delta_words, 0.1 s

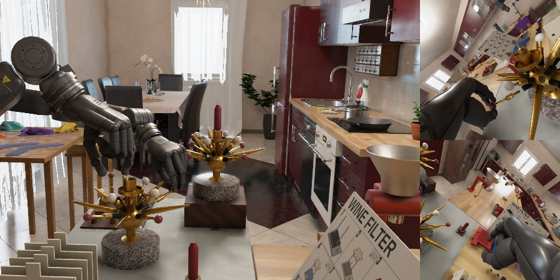R -167 209 750, 9 100 0, 100 -9 1, 13, tips 15 27 124, 15 67 126, 6 43 74, -10 40 66, -22 39 59. L -84 336 1050, 33 92 -20, -56 36 74, 12, tips 15 -32 124, 23 -58 125, 6 -59 125, -10 -42 57, -22 -41 52. Base. Camera 1391, 0 20 98, 100 -2 0

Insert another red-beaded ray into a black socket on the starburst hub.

R open 1t500500500i500500500m500500500r500500500l500500500 L left 3 down 1 near 4 tipnear 1 cw 1 close 12t501492498i499505498m500502500r500500501l500500500 B500500500
